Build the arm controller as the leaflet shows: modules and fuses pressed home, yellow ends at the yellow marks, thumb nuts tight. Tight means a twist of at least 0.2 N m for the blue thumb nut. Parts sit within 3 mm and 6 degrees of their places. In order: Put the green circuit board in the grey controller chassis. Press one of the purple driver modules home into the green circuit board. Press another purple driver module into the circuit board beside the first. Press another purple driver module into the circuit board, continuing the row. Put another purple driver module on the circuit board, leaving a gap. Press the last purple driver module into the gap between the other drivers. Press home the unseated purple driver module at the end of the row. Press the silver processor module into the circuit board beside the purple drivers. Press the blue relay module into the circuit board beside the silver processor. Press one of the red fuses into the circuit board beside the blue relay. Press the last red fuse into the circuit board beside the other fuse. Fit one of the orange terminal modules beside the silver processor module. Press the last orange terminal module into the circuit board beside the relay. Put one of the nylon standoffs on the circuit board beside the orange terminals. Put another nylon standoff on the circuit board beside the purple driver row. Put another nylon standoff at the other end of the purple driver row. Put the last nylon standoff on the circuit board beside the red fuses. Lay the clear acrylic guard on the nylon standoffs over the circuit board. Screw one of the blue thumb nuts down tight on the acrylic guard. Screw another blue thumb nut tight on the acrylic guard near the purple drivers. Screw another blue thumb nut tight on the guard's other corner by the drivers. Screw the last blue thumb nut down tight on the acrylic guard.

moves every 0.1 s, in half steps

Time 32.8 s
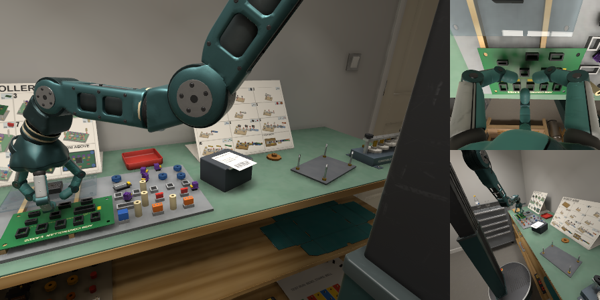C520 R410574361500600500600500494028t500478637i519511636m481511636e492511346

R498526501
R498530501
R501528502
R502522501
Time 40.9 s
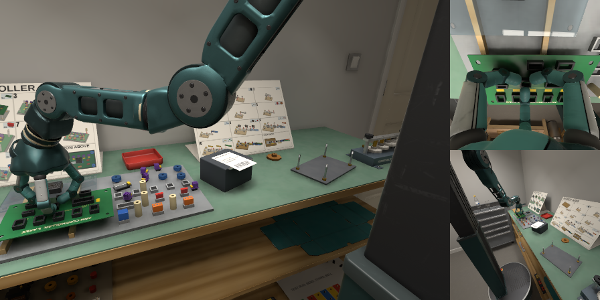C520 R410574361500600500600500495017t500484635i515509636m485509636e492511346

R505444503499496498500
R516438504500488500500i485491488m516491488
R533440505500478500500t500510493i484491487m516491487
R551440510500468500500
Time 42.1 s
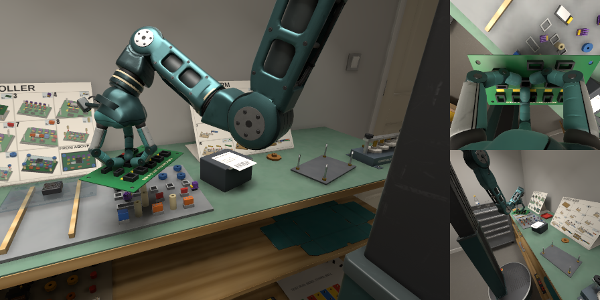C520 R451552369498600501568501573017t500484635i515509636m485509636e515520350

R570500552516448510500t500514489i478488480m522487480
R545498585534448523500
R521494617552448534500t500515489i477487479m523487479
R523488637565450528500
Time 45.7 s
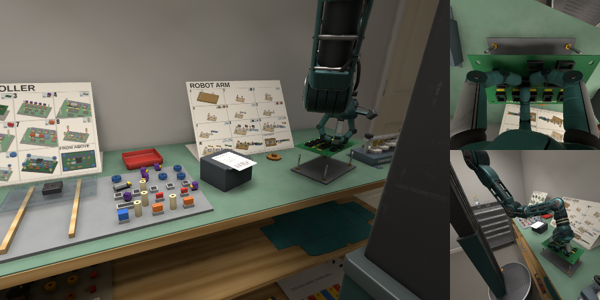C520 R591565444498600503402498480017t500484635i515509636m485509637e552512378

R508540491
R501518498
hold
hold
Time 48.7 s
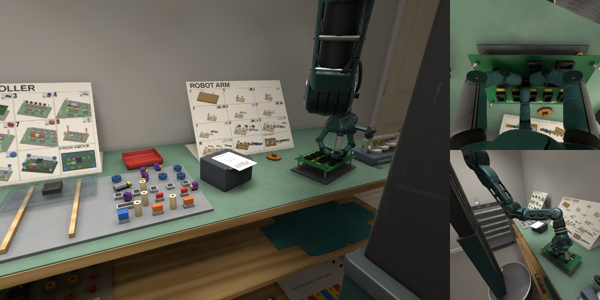C520 R592575444497600503402498479017t500484635i515509636m485509637e552512377

R500522500
R500524500
R499524498
R500520500
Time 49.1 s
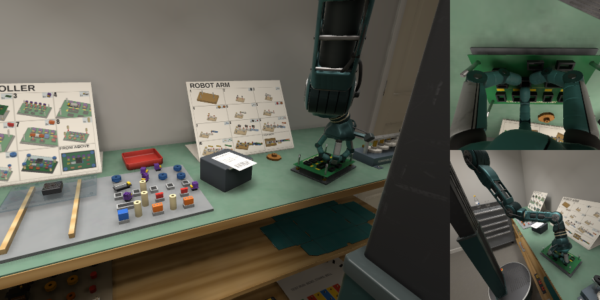C520 R592581444497600503402498479017t500484635i515509636m485509637e553512378

R500514500499500498500t500515490m524486475
hold
hold
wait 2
Rt500508496i486492489m514492489
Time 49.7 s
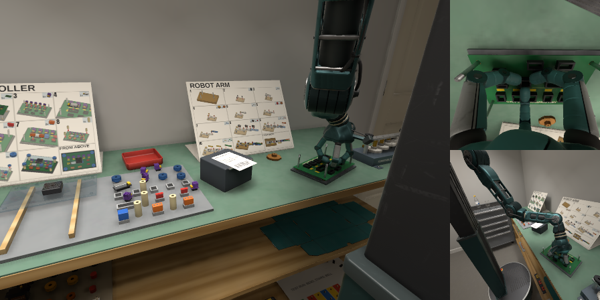C520 R592582444498600503402499479017t500484635i515509637m485509637e553512378

Rt500500501i499500500m501500500
Rt500499500i501500500m499500500
Rt500498500i502501500m499501500
Rt500497500i502501500m498501500
Rt500496500i503502500m497502500
Rt500496500m496502500
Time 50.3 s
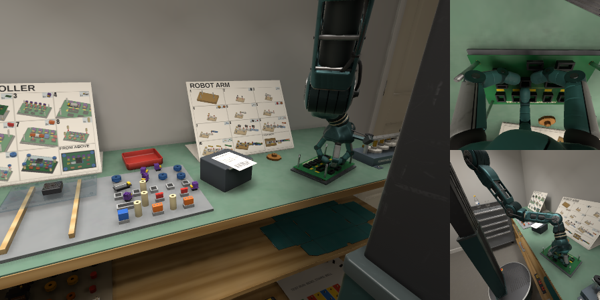C520 R592582444498600503402499479022t500482635i517510637m483510637e553512378

Rm498501500
Rt500497500
hold
Rt500498501
hold
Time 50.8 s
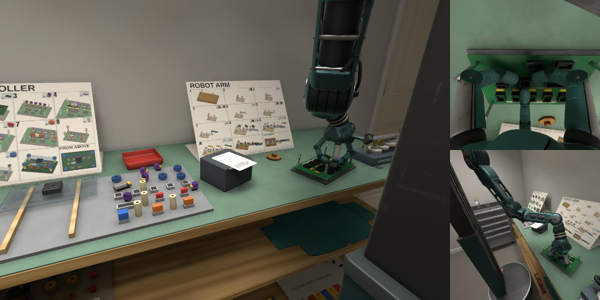C520 R592582444498600503402499479027t500479634i519511637m481511637e553512378

R500490500
R500472500t500499501
R501448502t500500501
R500426500
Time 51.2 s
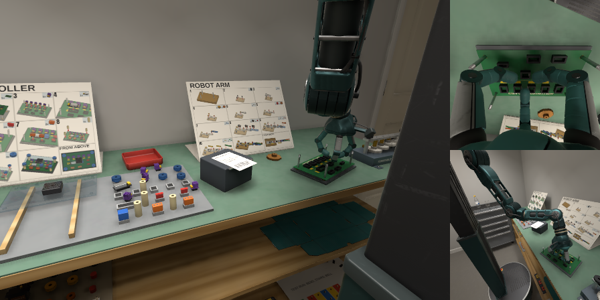C520 R592574444498600503402499480028t500478636i519511637m481511637e552512377

R500422500
R500436500
R500460500
hold
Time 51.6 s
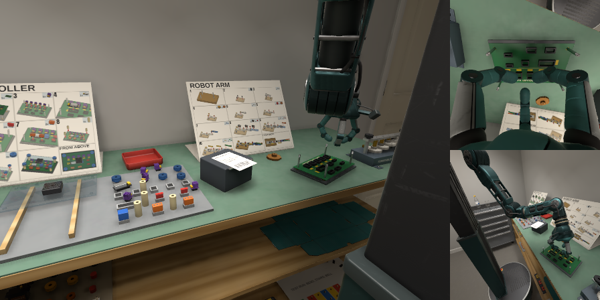C520 R592562444498600503402499479028t500478636i519511637m481511637e552512377

hold
hold
Rt500498502i502501502m498501502
Rt500485512i513508511m487508511
Rt500463518i533519518m467519518
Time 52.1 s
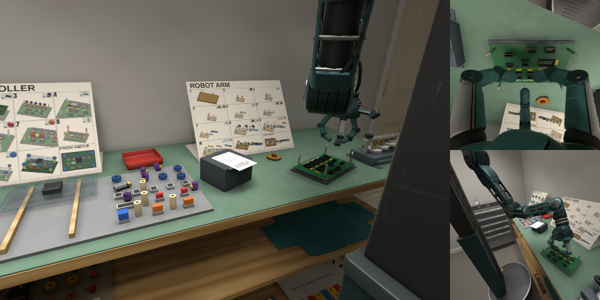C520 R592562444498600503402499479035t500474640i522513640m478513640e552512378

Rt500448514i546527514m454527514
Rt500458505i541524504m459524504
Rt500473498
hold
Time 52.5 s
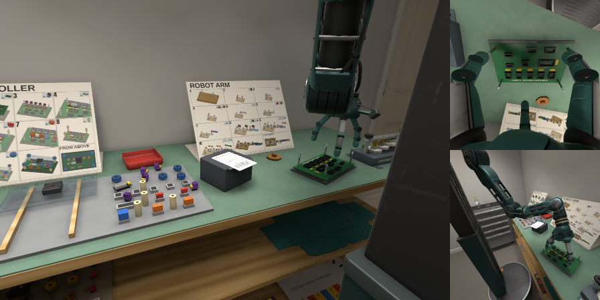C520 R592563444498600503402499479144t500421654i570540653m430540653e552512378

Rm497502499
hold
Rt500499500
R485500500500496500500t500510500i495497500m505497500
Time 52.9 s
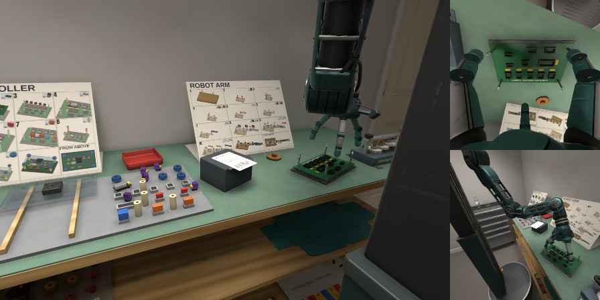C520 R592563444498600503402499479148t500416653i573542652m427542652e552512378

R460500498500490500500t500513500i490494500m510494500
R427500495500480500500i489494500m510494500
R396502494500470500500t500507500i490494500m510494500
R376502492500466500500t500505500i490494500m510494500
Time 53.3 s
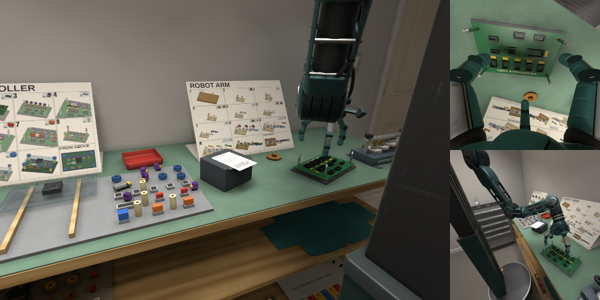C520 R581562444498600503405499469127t500429653i562536653m437536653e546516373

R372502491498464501500t500505500i490494500m510494500
R372504491498464501500t500505500i490494500m510494500
R372504491500464500500t500506500i490494500m510494500
R371502489500464500500t500508500i490494500m510494500
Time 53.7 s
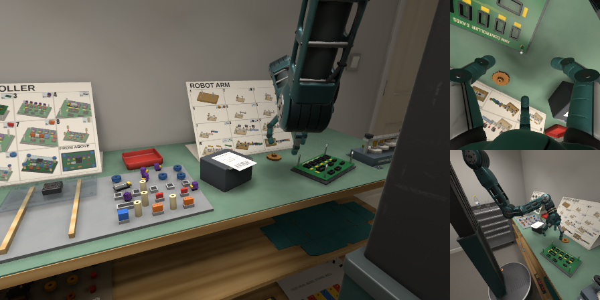C520 R549563441499600502419500442102t500436653i549528652m451529653e537519366

R367502488498464501500t500508500i490494500m510494500
R367502488498464501500t500509500i490494500m510494500
R367502488501464502500t500509500i490494500m510494500
R369504488501464502500t500509500i490494500m510494500
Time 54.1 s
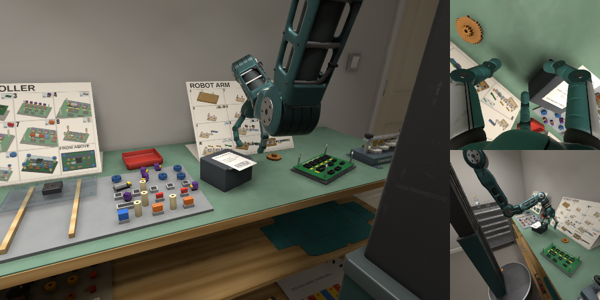C520 R520564439499600501438500422076t500447653i537521653m462522653e529520363

R366504486498464501500t500510500i490494500m511494500
R366502485498466501500t500512500i489494500m511494500
R363502483501464502500t500512500i489494500m511494500
R363502483501464502500t500513500i490494500m510494500
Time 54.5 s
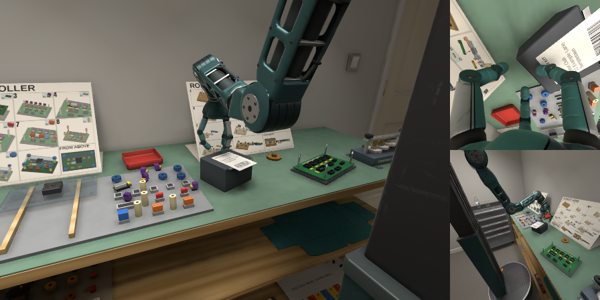C520 R495564436500600500458500409052t500459653i527515653m473515653e520518364

R363500483500464500500t500513500i495497500m505497500
R362502479500464500500t500513500i496498500m504497500
R361502478499464502500t500504499i495497498m506497498
R377502481499468502500t500513494i481489490m519489490
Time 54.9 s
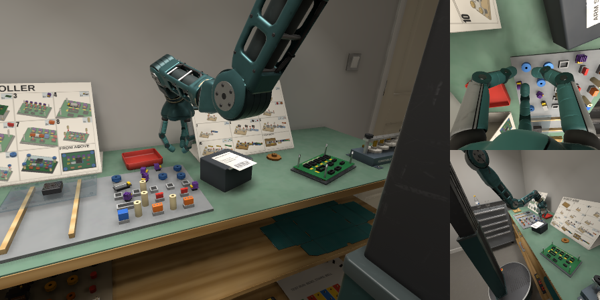C520 R461565431500600500487500401028t500475653i518511652m482511653e506512367

R405500485501476502500t500504500i499500500m501500500
R443500490501486502500t500510497i492495496m508495496
R478498496501494502500t500495503i510505505m491505505
Rt500498502m493504503
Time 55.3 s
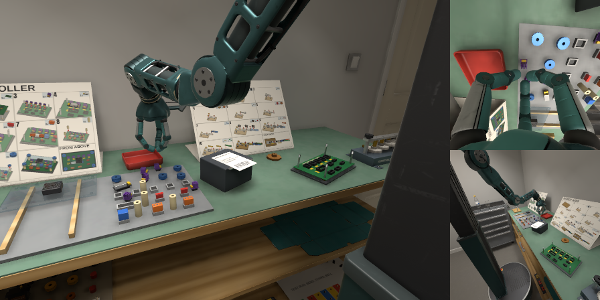C520 R447565428500600500500500400011t500483650i510506649m490506649e498508369

hold
hold
hold
R498524501
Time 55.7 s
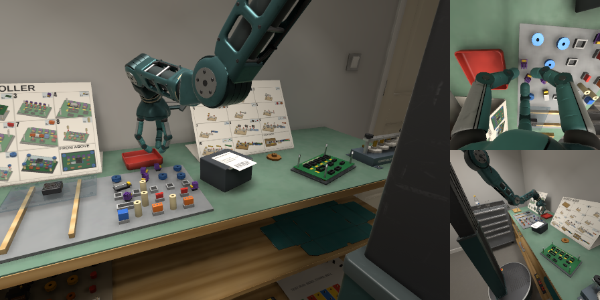C520 R447565428500600500500500400025t500479653i518510653m482510652e498508369

R497546503
R499554502
R499550502
R500540500
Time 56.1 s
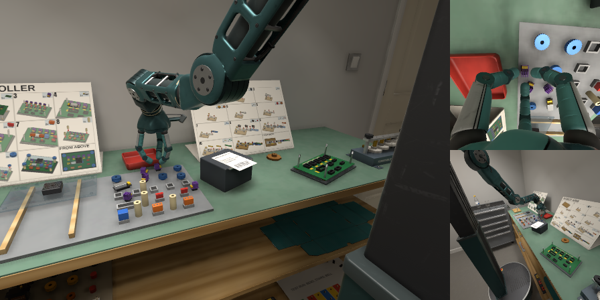C520 R447576429500600499500499400025t500479653i518510653m482510652e497507370

R500526500
R500512500
hold
hold
Rt500504500i497498500m502499500
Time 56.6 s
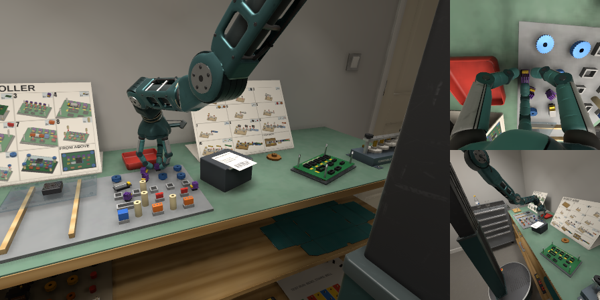C520 R447579429500600500500500400025t500479653i518510653m482510653e496506370

Rt500506500i495497500m504497500
Rt500506500
Rt500506500i495497500m505497500
Rt500506500i495497500m505497500
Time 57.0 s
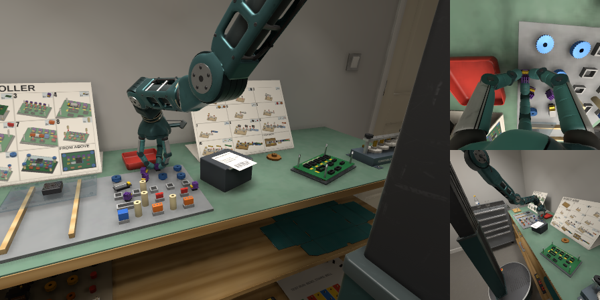C520 R447579429500600500500500400015t500485653i514508653m485508653e496506370

R500498500t500503498i496498498m503498498
R500494500t500506496i492495495m507496495
R500486500t500509494i488493492m511493492
R500476500m511494494
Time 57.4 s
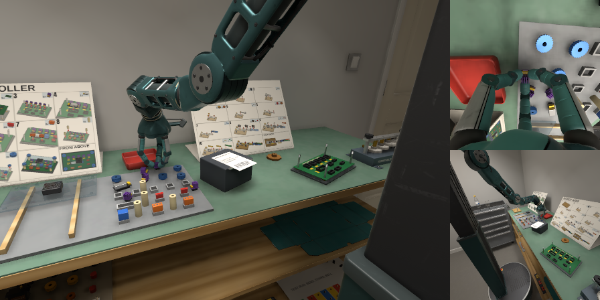C520 R447577429500600500500500400013t500486652i513507653m486508652e497507370

R504464501500502500500
R526444504499508498500
R553428509499516498500
R591434516500526500500
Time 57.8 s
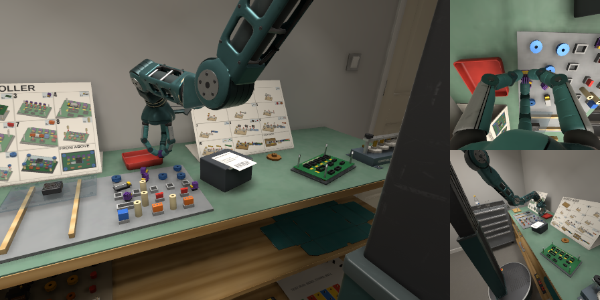C520 R452566430500600500494500400013t500487652i513507652m487508652e501509369

R621448520500536500500
R636472519499540498500
R636492519498542499500
R635500517498542499500
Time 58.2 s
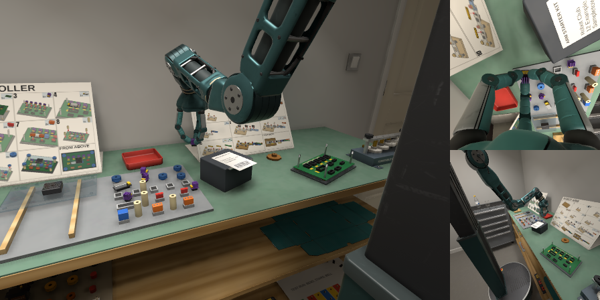C520 R479559434499600500466500406013t500487652i513507652m487508652e514515367

R632500516499540498500
R629502513499540498500
R631502510499542498500
R629500511501540498500
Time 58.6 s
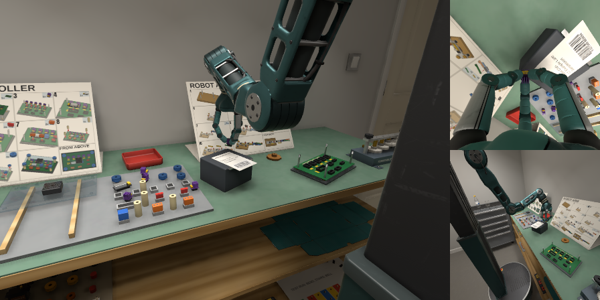C520 R508559437499600500439499421013t500487652i513507652m487508652e524518365

R626500510501540498500
R626500508499540498500
R623500506499540498500
R623500506499540498500
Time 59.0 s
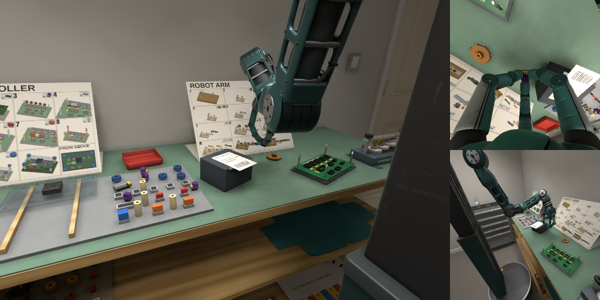C520 R535559438499600500418499443013t500487652i513507652m487508652e532519366

R621500505499540498500
R620500503500540500500
R613500501502540499500
R590498502501532498500
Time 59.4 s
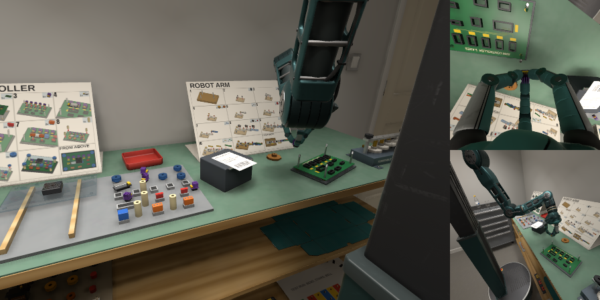C520 R561559439498600500405499470013t500487652i513507652m487508652e540517370

R563498502499522498500
R532500501499510498500
hold
hold
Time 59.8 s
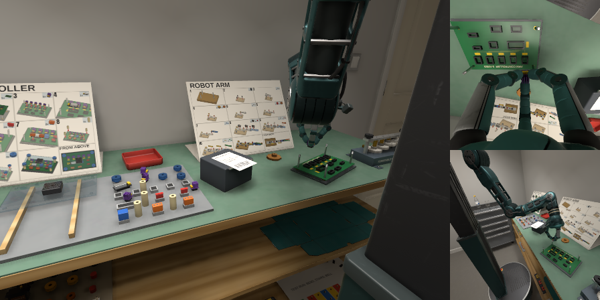C520 R570559439499600500402499480013t500487652i513507652m487508652e543516372

hold
R500534500
R500566500
R499570498
